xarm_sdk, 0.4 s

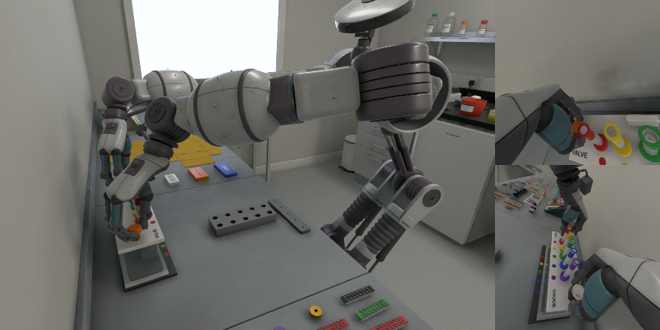R 942 192 160, 0 1 -100, 17 98 1, 31, tips 21 31 153, 34 82 155, 8 83 154. L 863 434 149, 1 1 -100, -64 -77 -1, 20, tips 21 -37 153, 33 -79 154, 9 -77 155. Base. Camera 704 1020 544, -15 -90 -40, -99 16 1
right.set_servo_cartesian([942.5, 192.4, 160.2, 179.4, -0.2, 170.0])
right.set_gripper_position(221)
right.move_thumb(21.1, 31.3, 153.0)
right.move_index(34.0, 82.4, 154.5)
right.move_middle(8.5, 82.8, 154.0)
left.set_servo_cartesian([863.1, 434.2, 148.8, -179.4, 0.0, -39.9])
left.set_gripper_position(144)
left.move_thumb(20.8, -37.4, 152.8)
left.move_index(33.3, -78.8, 154.4)
left.move_middle(8.9, -77.1, 154.5)
base.move(0.0, 0.0, 0.0)

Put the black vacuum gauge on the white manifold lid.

right.set_servo_cartesian([943.4, 194.3, 150.9, 179.4, -0.2, 170.5])
right.set_gripper_position(114)
right.move_thumb(23.0, 50.1, 148.2)
right.move_index(32.7, 72.4, 151.9)
right.move_middle(8.1, 75.3, 151.4)
left.set_servo_cartesian([863.0, 434.3, 147.7, -179.5, 0.0, -40.0])
left.set_gripper_position(39)
left.move_thumb(22.0, -54.1, 147.8)
left.move_index(32.1, -69.3, 151.2)
left.move_middle(8.3, -69.3, 151.7)
